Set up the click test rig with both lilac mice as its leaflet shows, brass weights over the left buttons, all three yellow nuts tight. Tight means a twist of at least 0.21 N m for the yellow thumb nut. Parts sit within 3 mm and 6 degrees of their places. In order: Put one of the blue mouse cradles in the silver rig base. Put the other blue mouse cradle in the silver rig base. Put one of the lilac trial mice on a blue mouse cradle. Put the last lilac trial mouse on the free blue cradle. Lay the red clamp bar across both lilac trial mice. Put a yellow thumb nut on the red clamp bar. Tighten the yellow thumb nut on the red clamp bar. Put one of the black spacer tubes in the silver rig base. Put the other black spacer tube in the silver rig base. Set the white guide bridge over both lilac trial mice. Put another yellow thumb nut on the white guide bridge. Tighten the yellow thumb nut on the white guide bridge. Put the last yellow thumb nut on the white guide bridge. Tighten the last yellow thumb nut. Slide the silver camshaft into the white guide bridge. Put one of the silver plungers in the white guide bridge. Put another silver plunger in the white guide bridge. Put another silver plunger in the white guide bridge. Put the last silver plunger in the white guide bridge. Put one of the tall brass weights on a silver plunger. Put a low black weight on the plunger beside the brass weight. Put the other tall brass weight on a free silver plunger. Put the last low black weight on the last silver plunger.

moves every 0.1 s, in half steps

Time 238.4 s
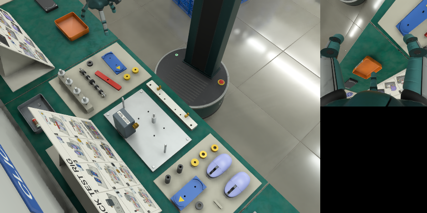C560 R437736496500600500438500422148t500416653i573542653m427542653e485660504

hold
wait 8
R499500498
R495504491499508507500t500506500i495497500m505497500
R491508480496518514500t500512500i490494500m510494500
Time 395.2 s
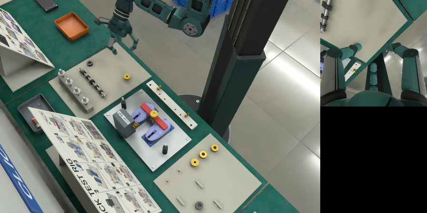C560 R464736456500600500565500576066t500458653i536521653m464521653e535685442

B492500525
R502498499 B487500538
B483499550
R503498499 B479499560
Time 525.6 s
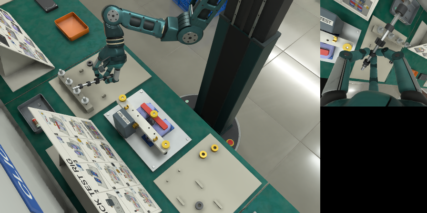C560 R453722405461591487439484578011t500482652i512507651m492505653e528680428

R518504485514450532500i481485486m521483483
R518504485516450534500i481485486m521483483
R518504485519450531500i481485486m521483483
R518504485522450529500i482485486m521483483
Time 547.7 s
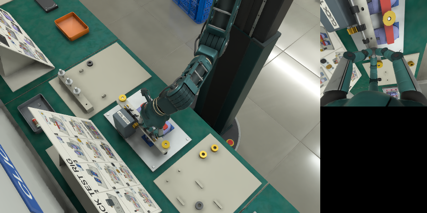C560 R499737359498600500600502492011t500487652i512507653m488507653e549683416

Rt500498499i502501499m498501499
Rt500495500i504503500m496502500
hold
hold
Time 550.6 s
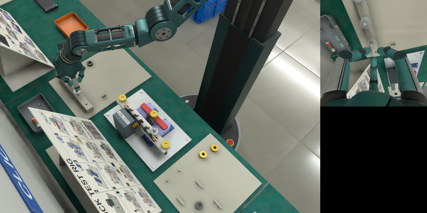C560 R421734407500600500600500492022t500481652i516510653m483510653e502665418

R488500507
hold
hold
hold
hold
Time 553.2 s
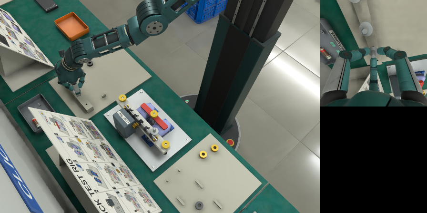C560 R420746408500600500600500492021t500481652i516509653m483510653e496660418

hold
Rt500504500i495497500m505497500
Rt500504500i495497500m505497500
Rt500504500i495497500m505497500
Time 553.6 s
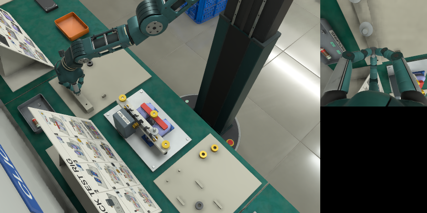C560 R420746408500600500600500492010t500486653i511506653m489506653e496659418

Rt500502500i497498499m503498499
Rt500504498i493496496m507496496
Rt500509495i487493492m513493492
Rt500513493i483490489m517490489
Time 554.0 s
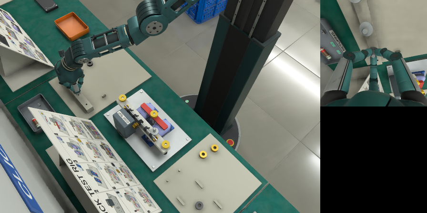C560 R420746408500600500600500492007t500487652i510506653m490506653e496659418

Ri484491489
R500498500
R500496500
R500488500i485491490
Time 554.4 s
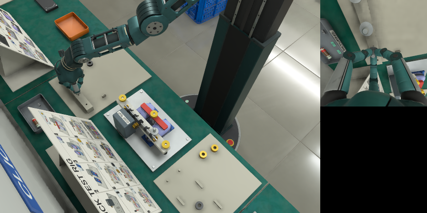C560 R420745408500600500600500492006t500487652i509505652m491505652e496660418

R500480500
R500472500
R503466500
R500464500
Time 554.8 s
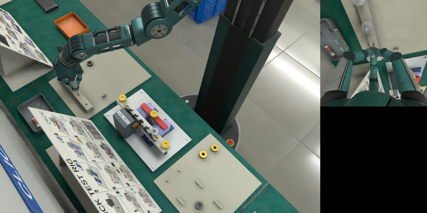C560 R420739408500600500600500492006t500487652i509505652m491505652e500663418

R500472500
R500480500
hold
hold
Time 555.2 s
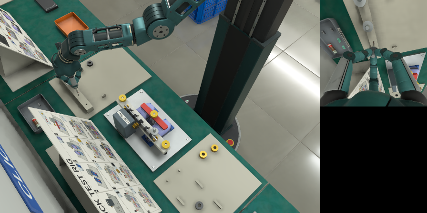C560 R420735408500600500600500492006t500487652i509505652m491505652e501664419

hold
hold
R506482498
R515466493500502500500
R533456480498504501500
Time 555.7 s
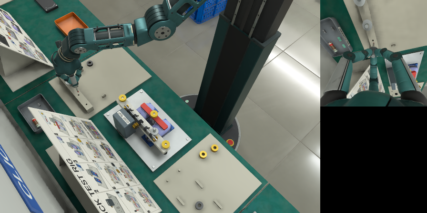C560 R421732407500600500600500492006t500487652i509505652m491505652e503666418

R555454469498508501500
R575458458498512501500
R587466451498516501500
R591474450500518503500
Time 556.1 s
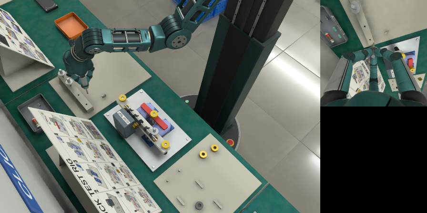C560 R436722399497600499599502483006t500487652i509505652m491505652e517674416

R592480448500520503500
R592482448498520501500
R595482448498520501500
R595484448500522503500
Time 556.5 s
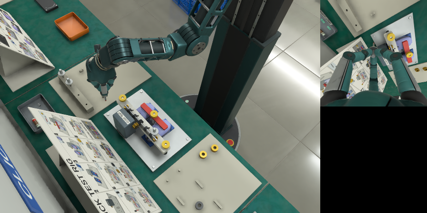C560 R456718388494600498595505469006t500487652i509505652m491505652e531680415

R594484447500522503500
R593484445500522500500i486491490m515490489
R594484447500520500500
R594488447500518503500i486491491m515490490
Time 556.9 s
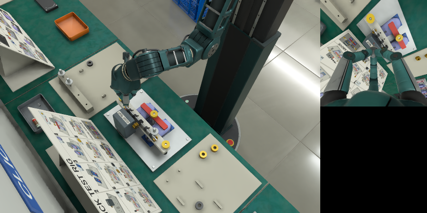C560 R476714376491600499588507454006t500487652i510505652m491505652e540682413

R592494448500518503500
R585514452500516500500
R570536459500510500500
R540552476502506499500t500512493i486490491m515490490
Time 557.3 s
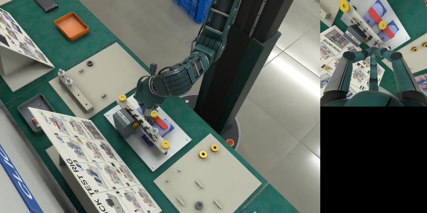C560 R494717366489599500583510444006t500487652i510506652m491505652e546682411

R514556491i486490491m515490490
R502542499499500498500i486490491m515490490
R498524501i486490491m515490490
R498510501i486490491m515490490
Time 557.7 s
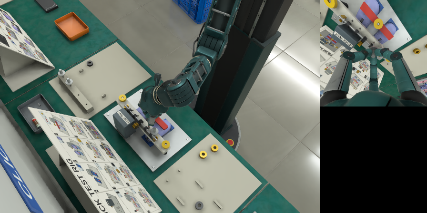C560 R496726365489599501582509444006t500487652i510506652m491505652e547683412

Ri486490491m515490490
R502500499i486490491m515490490
Ri486490491m515490490
Ri486490491m515490490
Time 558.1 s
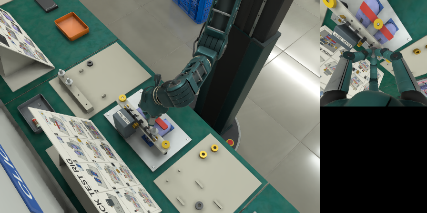C560 R496726365489599500582509444006t500487652i510506652m491505652e547683412

Ri486490491m515490490
Ri486490491m515490490
Ri486490491m515490490
Ri486490491m515490490
Ri486490491m515490490
Ri486490491m515490490
R500504500i486490491m515490490
R500506500502500499500i486490491m515490490
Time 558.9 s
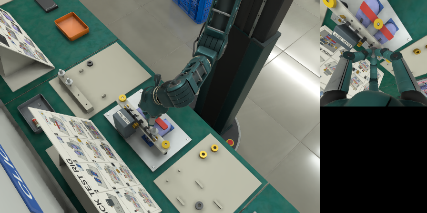C560 R496727365489599500582509444006t500487652i510506652m491505652e547683412

R500508500i486490491m515490490
R499506498i486490491m514490490
R500506500i486490491m514490490
R500506500i486490491m514490490
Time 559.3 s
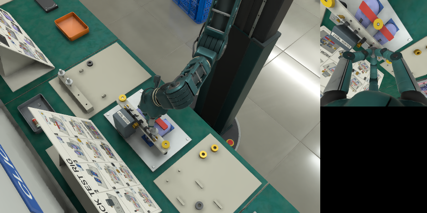C560 R496728365490599501582509444006t500487652i510506652m491505652e547682412

R498506501i486490491m515490490
R497506500i487490491m514490490
R497506500i487490491m514490490
R497506500i487490491m514490490
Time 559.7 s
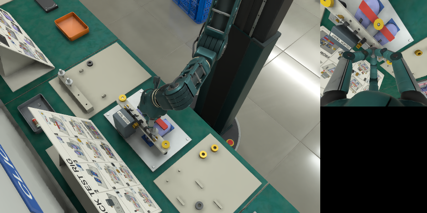C560 R496730365490600501582509444006t500487652i510506652m491505652e547682412

R498506501499500498500i487490491m514490490
R498506501499500496500i487490491m514490490
Ri487490491m514490490
Ri487490492m514490491
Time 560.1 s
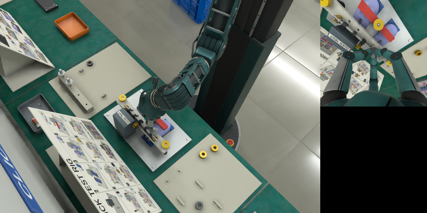C560 R495731365492600501582507444006t500487652i510506652m491505652e546682412

Ri487490492m514490491
Ri487490491m514489490
R500500500i487490491m514489490
R497504500499500496500i487490491m514489490
R494508500499500490500i487490491m514489490
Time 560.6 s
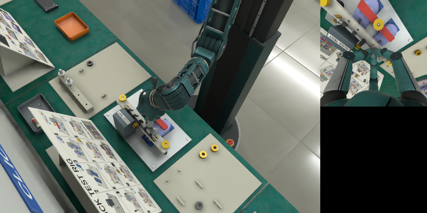C560 R495731365494600500582505444006t500487651i510506652m491505652e546682412

R494514500499500490500i487490491m514489490
R497518500499500493500i487490491m514489490
R498518501i487490491m514489490
R500516500i487490491m514489490
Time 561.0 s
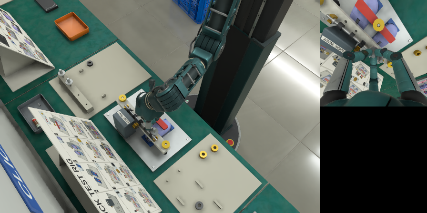C560 R495735365499600500583501444006t500487651i510506652m491505652e544682411

R500512500i487490491m514489490
R500508500i487489491m514489490
Ri487489491m514489490
Ri487489491m514489490
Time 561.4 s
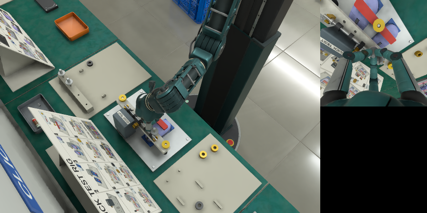C560 R495737365499600500583501444006t500487651i510506652m491505652e544682411

Ri487489491m514489490
Ri487489491m514489490
Rt500509495i490492494m511492493
Rt500503499i497497498m504497498
Rt500499500i501500500m499500500
Rt500499500m499501500
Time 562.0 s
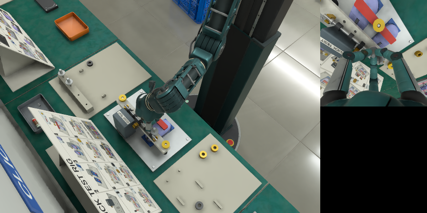C560 R495737365499600500583501444009t500486652i511506652m489506652e544682411

Rt500498500i501501500m499501500
Rt500498500i502501500m498501500
Rt500495500i506503500m494503500
hold
hold
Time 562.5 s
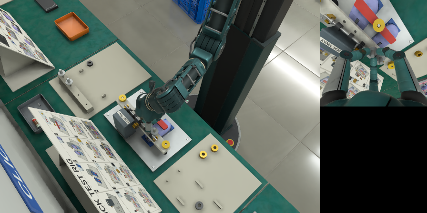C560 R495737365499600500583501444020t500481652i515509652m485509652e544682411

hold
hold
hold
R500496500
R500484500
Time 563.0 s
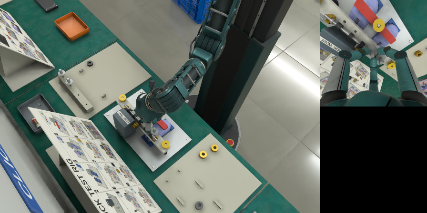C560 R495736365499600500583501444023t500480652i517510652m483510652e544682411

R497468503
R483454511
R464448522500496500500
R442456536502494499500
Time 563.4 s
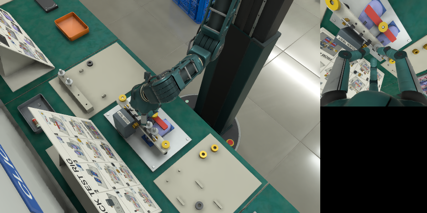C560 R489726368499600500584501445023t500480652i517510652m483510653e543682411

R427466546502492499500
R420474551500490500500
R419478553500490500500
R419480553501490502500
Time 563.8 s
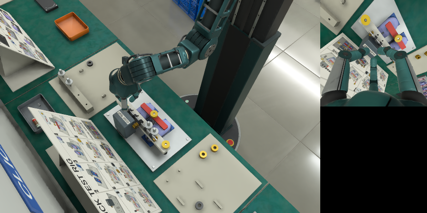C560 R472720380500600500587500451023t500480652i517510652m483510653e537681412

R419480553501488502500
R418478551500488500500
R418478551500488500500
R420478551501486502500
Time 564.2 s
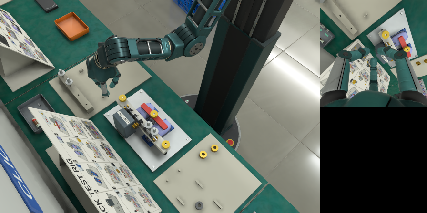C560 R454716391500600500592500460023t500480652i517510652m483510653e527678413

R420478551500486503500
R419478553500488503500
R419478553500488500500
R418478551500488500500
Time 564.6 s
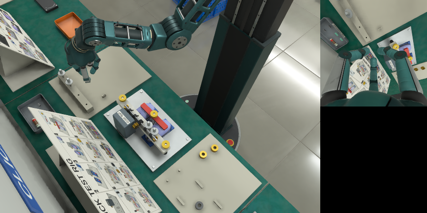C560 R436711403501600500595499469023t500480652i517510652m483510653e515673415

R419478550500488503500
R419478550500490503500
R420478551500492500500
R429480547500492500500
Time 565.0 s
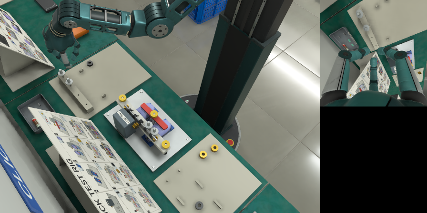C560 R418706414501600500597499476023t500480652i517510652m483510652e500664419

R441484539500494503500
R458488528500496503500
R473490518
R487494506
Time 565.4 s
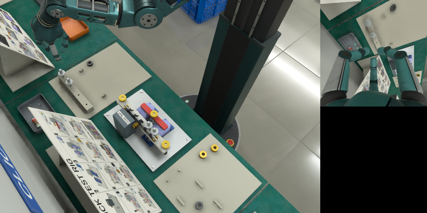C560 R410704419500600500598500479023t500480652i517510652m483510652e492657422

R496498501
hold
hold
R502504499
R502514499500498500500e500514500
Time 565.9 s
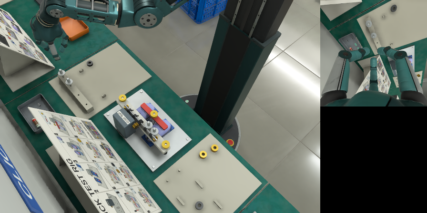C560 R410704419500600500598500479023t500480652i517510652m483510653e492656422

R502528499e500530500
R500542500e500540500
R500550500e500542500
R500550500e500540500
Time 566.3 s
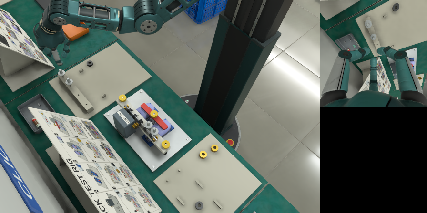C560 R410713419500600500598500480023t500480652i517510652m483510652e492664422

R500540500e500538500
R500534500e500538500
R500536500e500538500
R500538500e500538500
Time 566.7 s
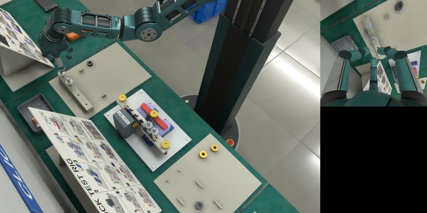C560 R410722419500600500598500480023t500480652i517510652m483510652e492672422

R500536500e500538500
R500536500e500538500
R500538500e499538498
R500538500e499538498
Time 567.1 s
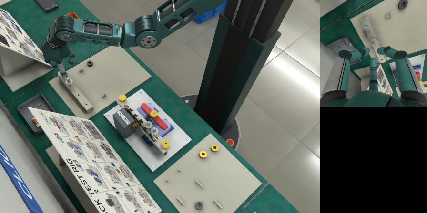C560 R410730419500600500598500480023t500480652i517510652m483510652e492681422

R500530500e499538498
R500516500e497528500
hold
hold
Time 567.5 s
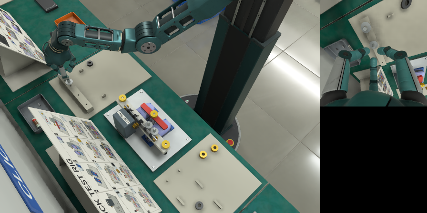C560 R410734419500600500598500480023t500480652i517510652m483510653e492687422

hold
hold
R502516499
R502532499502502499500t500501500
